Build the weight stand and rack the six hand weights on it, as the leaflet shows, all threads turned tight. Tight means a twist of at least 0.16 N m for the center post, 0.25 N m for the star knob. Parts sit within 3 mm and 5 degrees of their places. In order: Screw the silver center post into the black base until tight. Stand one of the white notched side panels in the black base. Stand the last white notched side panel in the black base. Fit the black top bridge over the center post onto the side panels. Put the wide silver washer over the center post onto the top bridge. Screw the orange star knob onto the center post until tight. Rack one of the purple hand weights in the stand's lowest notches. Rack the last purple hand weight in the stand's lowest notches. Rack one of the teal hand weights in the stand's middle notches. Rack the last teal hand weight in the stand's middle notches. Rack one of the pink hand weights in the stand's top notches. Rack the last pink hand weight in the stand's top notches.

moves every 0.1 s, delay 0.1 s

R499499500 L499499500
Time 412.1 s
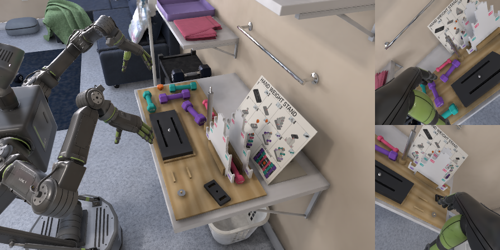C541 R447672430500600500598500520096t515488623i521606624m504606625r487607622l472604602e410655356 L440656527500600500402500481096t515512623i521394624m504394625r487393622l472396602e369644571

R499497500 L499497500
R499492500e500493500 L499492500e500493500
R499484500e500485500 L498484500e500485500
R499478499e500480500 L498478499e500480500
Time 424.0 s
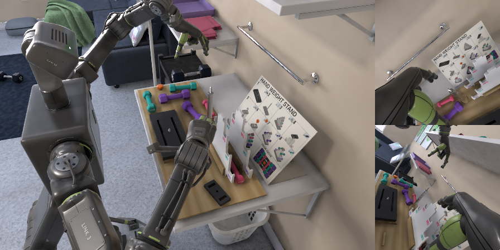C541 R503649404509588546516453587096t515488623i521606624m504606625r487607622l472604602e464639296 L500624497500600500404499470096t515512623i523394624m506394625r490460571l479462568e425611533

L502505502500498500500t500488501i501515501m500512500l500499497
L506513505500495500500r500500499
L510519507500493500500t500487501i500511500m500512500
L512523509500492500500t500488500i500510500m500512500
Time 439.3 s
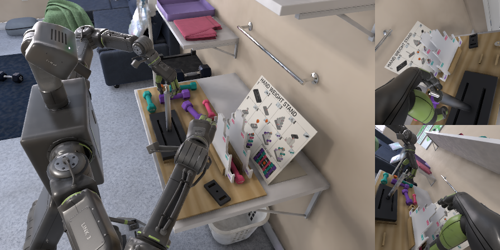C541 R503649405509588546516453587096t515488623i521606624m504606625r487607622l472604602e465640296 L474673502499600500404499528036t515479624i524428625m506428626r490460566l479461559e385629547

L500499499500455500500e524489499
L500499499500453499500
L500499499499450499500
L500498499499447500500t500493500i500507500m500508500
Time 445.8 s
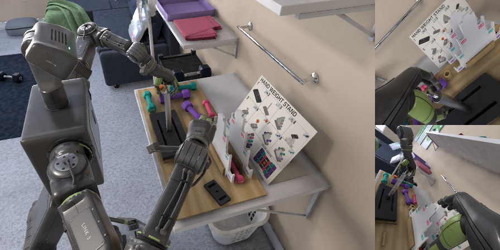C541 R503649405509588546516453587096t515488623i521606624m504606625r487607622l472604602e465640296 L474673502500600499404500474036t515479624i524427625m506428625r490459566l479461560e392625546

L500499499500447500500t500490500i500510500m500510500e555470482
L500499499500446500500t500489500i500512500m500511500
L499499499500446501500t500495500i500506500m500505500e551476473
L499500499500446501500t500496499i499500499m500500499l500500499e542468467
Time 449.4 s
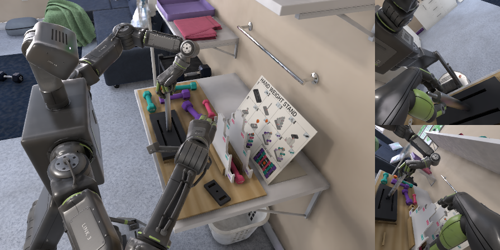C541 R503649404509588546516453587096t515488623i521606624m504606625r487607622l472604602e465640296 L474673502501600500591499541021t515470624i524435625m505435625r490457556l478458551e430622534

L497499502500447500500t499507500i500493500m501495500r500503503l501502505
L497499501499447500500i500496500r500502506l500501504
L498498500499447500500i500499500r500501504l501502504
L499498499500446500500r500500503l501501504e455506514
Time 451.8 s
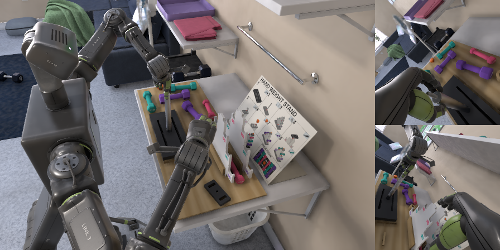C541 R503650404509588546516453587096t515488623i521606624m504606625r487607622l472604602e465640296 L474673501501600500506500400022t515472624i523435625m506435626r490460566l478461559e426606530

Lt501490498i499505499m499508497r500500497l501499497
Lt501492498i500503499m499506498r500500497l501499497
hold
Lr500500497l500500498
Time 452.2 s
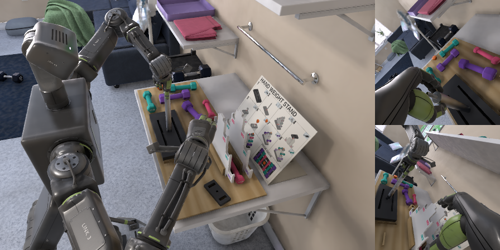C541 R503649405509588546516453587096t515488623i521606624m504606625r487607622l472604602e464640296 L474673501501600500509500400020t515472624i523437625m506436625r490460562l479460556e427606529

L498499500r500500497l500500498
hold
hold
L498499500500523500500r500499498l500499499e485500509
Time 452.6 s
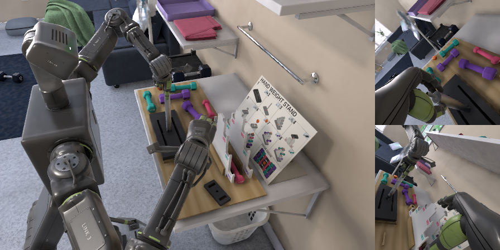C541 R503649404509588546516453587096t515488623i521606624m504606625r487607622l472604602e464640296 L474673501501600500509500400020t515471624i524437625m506436625r490460559l479460553e427606529

L497499500500545500500
L497499500500553500500
L497499501500553500500t498491498i499504499m500507497r499499499l500499499e452521526
L498499501500552499500t498490498i499506499
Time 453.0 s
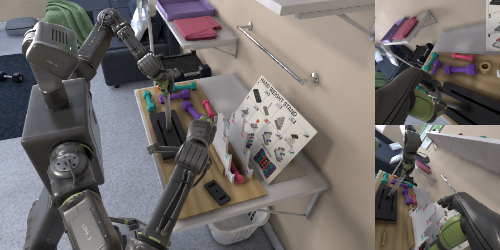C541 R503649404509588546516453587096t515488623i521606624m504606625r487607622l472604602e464640296 L474673501500600500456500410019t517471624i524436625m506437625r491459557l479459552e415609537

L498499500500552499500t497489497i499507499m500508497r499498499
L498499501500549500500
L498499501500546500500
L498499501499544500500e470521504
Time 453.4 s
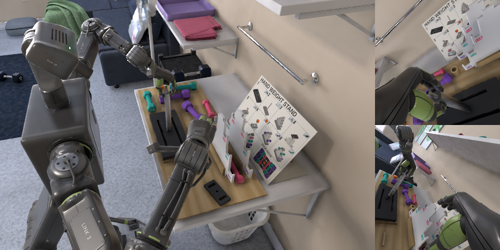C541 R503649405509588546516453587096t515488623i521606624m504606625r487607622l472604602e464640296 L474673501500600500406500466019t516470624i524436625m506437625r490458556l478458551e393622545

L498499501499542500500
L498499501500541500500
L499499501500541500500
L499499501499541500500
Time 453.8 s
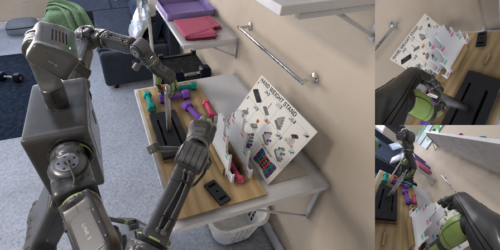C541 R503649404509588546516453587096t515488623i521606624m504606625r487607622l472604602e465640296 L474673502499600500405499531019t516470624i524436626m506436626r490457556l478458551e385629547

L499499501499542500500
L499499501499546501500
L499499501500549501500
L499499501500551501500
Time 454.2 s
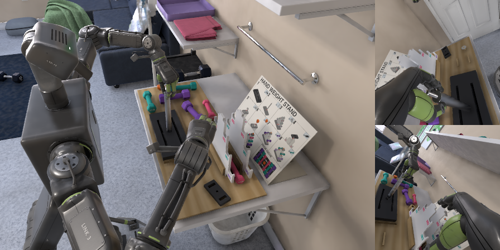C541 R503649404509588546516453587096t515488623i521606624m504606625r487607622l472604602e465640296 L474673502500600500444500583019t515470624i524436626m506436626r490457556l478458551e392629547

L499499501500553501500
L499499500500554501500
L499499500500554501500e548495485
L499499500500554501500
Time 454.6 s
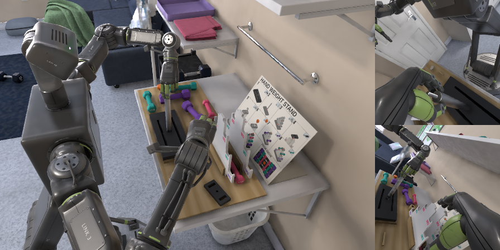C541 R503649404509588546516453587096t515488623i521606624m504606625r487607622l472604602e465640296 L474673502500600501519499598019t515470624i524436625m506436626r490457556l478458551e411627544

L499499500500553501500t499493498i499504498m500506497e541495481
L499499500500553500500t500498500i500501500m500502500
L499499500500543500500t500501500i500498500m500498500e525488483
L499499500500504500500t500503500i500496500m500496500
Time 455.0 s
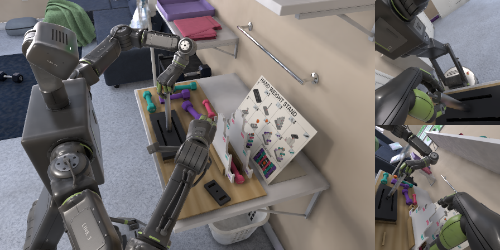C541 R503649404509588546516453587096t515488623i521606624m504606625r487607622l472604602e464640296 L474673502500600500579500561019t514471624i524437625m506436625r490457556l478458551e428625536

L498499501500465500500t500505500i500493500m500493500e483496509
L498500502500449500500t500508500i500491500m500492500r500502503l500501504
L498499502500446500500t500505500i500495500m500495500r500502506l500501503
L498499500500446499500r500501504l501502506
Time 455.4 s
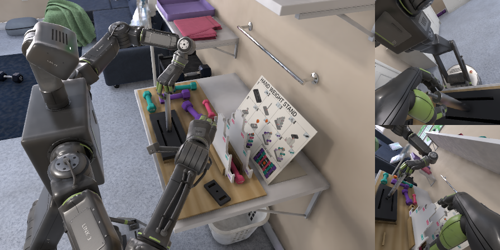C541 R503649404509588546516453587096t515488623i521606624m504606625r487607622l472604602e464639296 L474673502500600501566499575032t515476624i524429625m506430626r490458557l478459552e423622538

L498498500500446499500r500500502l501501504
L498498500499446499500r500500502l500500503
L499499499499447499500l500500502e453506509
L499499499499449500500r500500502
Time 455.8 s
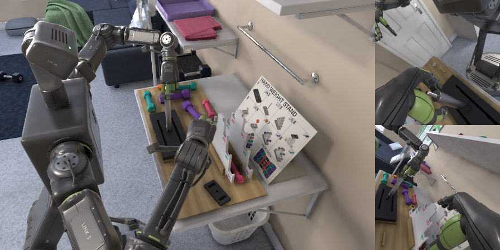C541 R503649405509588546516453587096t515488623i521606624m504606625r487607622l472604602e464640296 L474673502499600501489499599036t514479624i524427625m506428626r490459562l478460557e403627545

L498498499499451500500r500500502
L498499499500453500500r500500502l501500501
L499499499500456500500r500500502
L499499499500458499500r500500502
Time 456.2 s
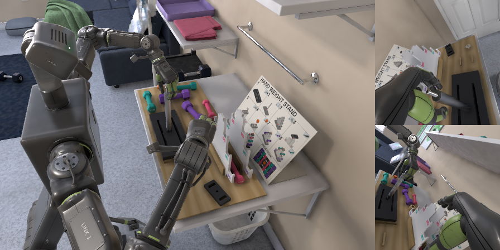C541 R503649405509588546516453587096t515488623i521606624m504606625r487607622l472604602e465640296 L473673502499600500430499571036t514479624i524427625m506428626r490459564l478461559e388630547

L499499499500458499500e496495499
L499499499500458500500
L500498499500457500500
L500499499500456500500e529488498
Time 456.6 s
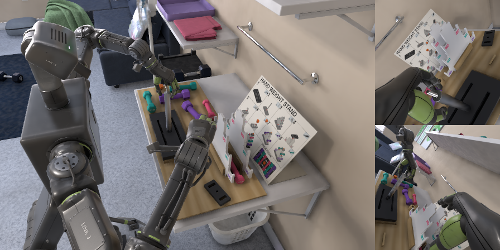C541 R503649405509588546516453587096t515488623i521606624m504606625r487607622l472604602e465639296 L473673502500600500400500507036t514479624i524427625m506428626r490459566l479460559e386628547

L500499499500453500500
L500499499499449500500
L500499499500447500500t501490500i500511500m501511499e555471483
L500499499500446500500t501489500i500512500m501512499
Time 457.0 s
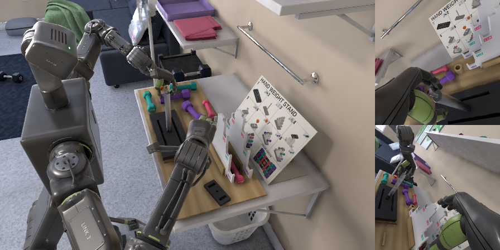C541 R503649405509588546516453587096t515488623i521606624m504606625r487607622l472604602e465640296 L474673502500600499415500448036t514479624i524427625m506428626r490459566l479460559e402621544

L499499499500446500500t500490500i499508500m500507500e550472472
L499500499500446501500t500497499i499501499m500500499e542466467
L499500499500456501500t502492497i499502498m499503498r500500497l500500498e530474472
L498499500500477501500t503488496i499505498m500506497
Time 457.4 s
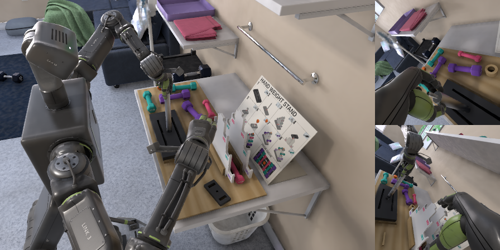C541 R503649405509588546516453587096t515488623i521606624m504606625r487607622l472604602e465640296 L474673501501600499489500401021t514472624i524436626m506435625r490459566l479460559e423608533

L498499501t503489497r500500497l501500497
Li499507499m500507498r500500497
Lt502489497i499507498l501499498
L499499500r500500497l500500498
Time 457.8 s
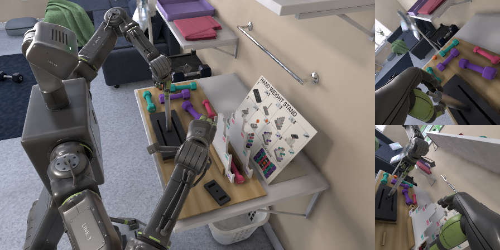C541 R503649404509588546516453587096t515488623i521606624m504606625r487607622l472604602e464640296 L474673501501600500509500400020t515470624i524435625m507436625r490460562l479460556e426605529

L499499500500502500500l500500498
L499499500500520500500r500499497l500500498
L500499501500542500500e472506518
L499499501500552499500t501489497r500499497l500499498
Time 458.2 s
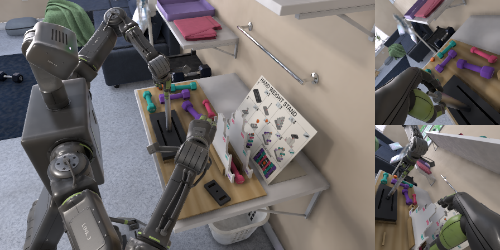C541 R503649404509588546516453587096t515488623i521606624m504606625r487607622l472604602e464640296 L474673501500600500496500400019t515470624i524436625m506436625r490460559l479460554e424606531

L499499501500553499500
L499499501500552500500e448527525
L499499500500551500500t500488497i499506499r500499499l500499499
L499499500500549500500
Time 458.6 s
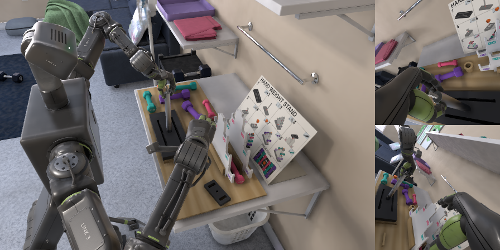C541 R503649405509588546516453587096t515488623i521606624m504606625r487607622l472604602e465640296 L474673501500600499426499432019t516471624i524436625m506437625r490459557l478459552e404614542

L499499500500547500500
L499499500500545499500
L499499500500543499500e480515502
L499499500501542500500
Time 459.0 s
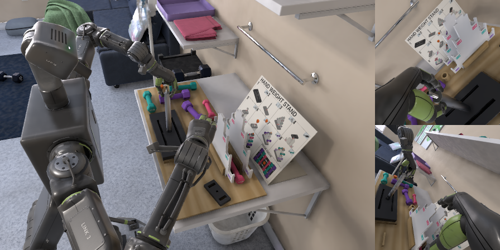C541 R503649405509588546516453587096t515488623i521606624m504606625r487607622l472604602e465640296 L474673502499600499401499490019t516470624i524436625m506437625r490458556l478458551e387627546

L499499500501541500500t498489497r499499499
L499499500500541500500
L499500500500543500500e516502501
L499500501500546499500
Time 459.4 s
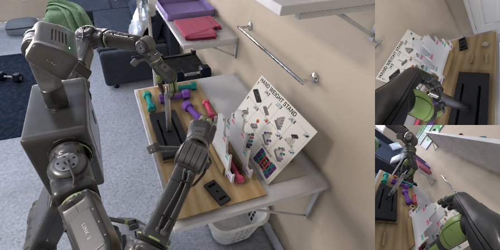C541 R503649405509588546516453587096t515488623i521606624m504606625r487607622l472604602e465640296 L474673502499600499418499557019t516470624i524436625m506437625r490457556l478458551e387629547

L499500501500549500500
L499500500501551500500
L499500500501553500500e545491492
L499500500501554500500
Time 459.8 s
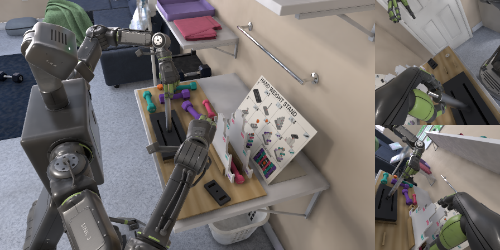C541 R503649404509588546516453587096t515488623i521606624m504606625r487607622l472604602e465640296 L474673502500600500476500597019t516470624i524436626m506436625r489457556l478458551e401628546

L499500500501555500500
L499500500501555501500e546494482
L499500500502555501500t498492498i499505498m500505498
L499500500502555500500t500497499i500502499m500502499e537494480
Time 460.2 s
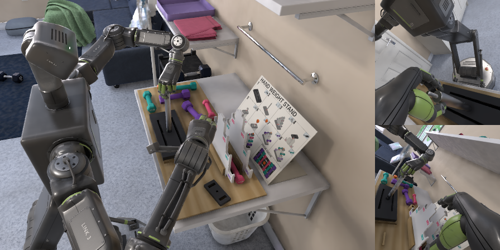C541 R503649405509588546516453587096t515488623i521606624m504606625r487607622l472604602e465640296 L474673502501600499546500589019t516470624i524435626m506436625r489457556l478458551e420626540

L499500500501547500500t500501500i500499500m500499500e527488482
L499499501501509501500t500503500i500497500m500497500
L498499502502468501500t500505500i500495500m500495500e485497508
L497500502501450500500t500508500i499493500m500492500r500502504l501502503
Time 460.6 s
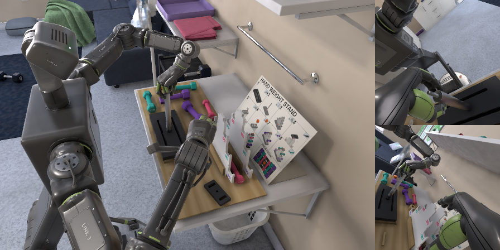C541 R503649404509588546516453587096t515488623i521606624m504606625r487607622l472604602e464639296 L475673501500600500590500544022t516471624i524433625m506434625r489457556l478458551e430622534

L497499502500447500500t500506500m500494500r500501504l500501503
L497499501500446500500i500498500m500497500r500502507l501502505
L498498500500446500500
L498498500500447500500i500501500r500500504l500500502e454504512
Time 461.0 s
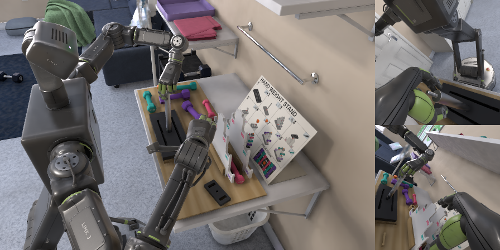C541 R503649405509588546516453587096t515488623i521606624m504606625r487607622l472604602e464639296 L474674502499600501531500595036t516478624i524427625m506427625r490459560l478460555e415625542

L498499500500447499500r500500502l500500502
L498499499500449499500r500500502
L498499499500451500500r500500502
L499499499499454500500l501500501
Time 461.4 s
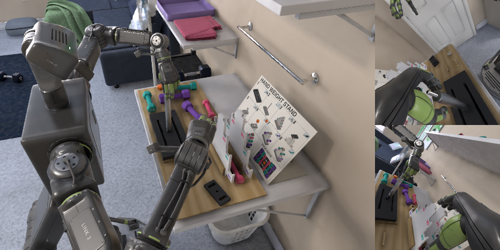C541 R503649405509588546516453587096t515488623i521606624m504606625r487607622l472604602e465640296 L474674502499600500453499588036t516479624i524428625m506427625r490459564l478460558e395628546

L499499499499457499500r500500501l501500501
L499499499500458500500e488498499
L499498499500459500500
L499498499500459500500
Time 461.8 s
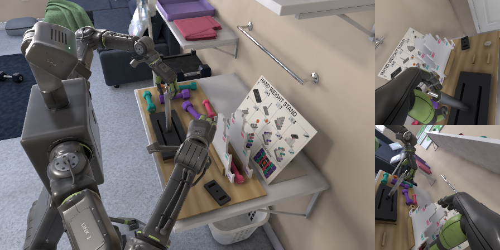C541 R503649405509588546516453587096t515488623i521606624m504606625r487607622l472604602e465640296 L474674502499600500408499540036t516479624i524428625m506427625r490459566l479461559e385630547

L499499499500457500500l500500501
L500499499500454500500e528487498
L500499499500452500500
L500499499500449500500
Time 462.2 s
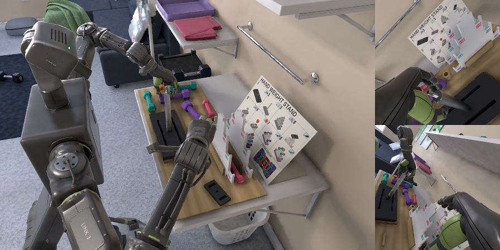C541 R503649405509588546516453587096t515488623i521606624m504606625r487607622l472604602e465640296 L474674502500600499403499476036t516479624i524428625m506427625r490459566l478461560e391625546

L500499499500447500500t499492501i500510500m500509500
L500500499500446500500t499490501i500512500m500512500
L500499499500446500500t500489500i500506500e553476473
L499499499500446501500t500498500i500505500e544467467
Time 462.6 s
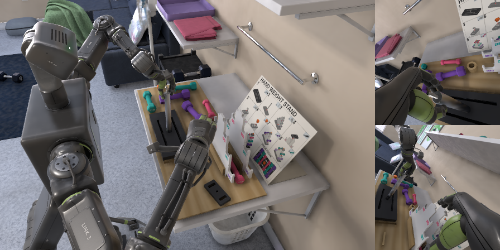C541 R503649405509588546516453587096t515488623i521606624m504606625r487607622l472604602e465640296 L474674501501600499449500414023t515473625i524435626m506435625r490459566l478461560e413616540

L499499500500454501500t502495498i499503499m500502499l501500499e531473471
L499499500500475501500t503490497i499506498m500504498r500500497l501500498
Lt503484495i499507497m499507496l501500497
Lt503488497i499506498m499507497r500500497
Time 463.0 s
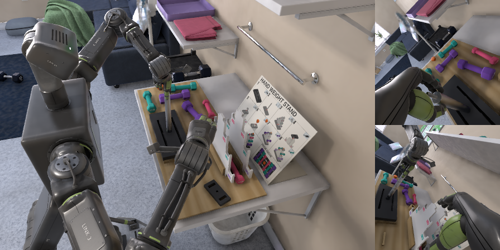C541 R503650404509588546516453587096t515488623i521606624m504606625r487607622l472604602e465640296 L474673501501600500508500400020t514472624i524437626m507435626r490459565l479461559e427606530

L498499500t502491498i499505499m500505498r500500497l501500497
L498499500500508500500m500505498
L498499500500529500500r500500497l500500498
L497499500500546500500t500491498r500499497l500500498e466508521
